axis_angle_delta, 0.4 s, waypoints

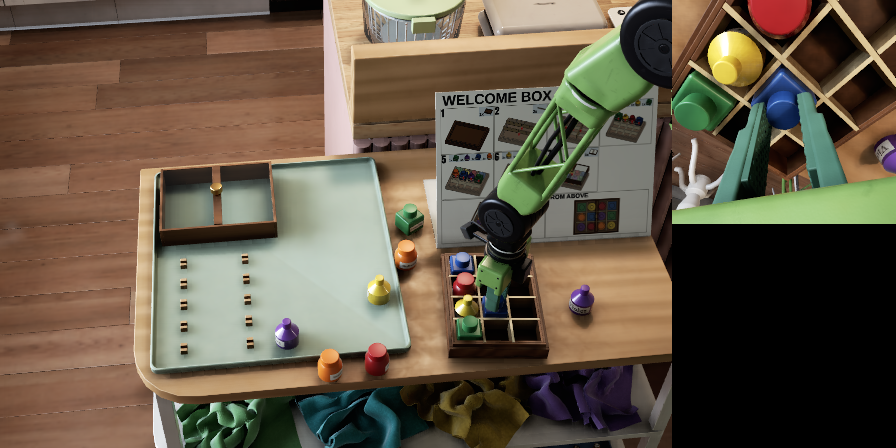R 626 -85 49, 0 0 -100, -8 -100 0, 24. Base. Camera 333 1046 1436, 33 -61 -72, -88 -48 0

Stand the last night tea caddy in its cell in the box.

position: 0.0 0.0 -0.1; rotation: -0.15 -0.99 -0.03 0.1; gripper: 3.5
base: 0.0 0.0 0.0
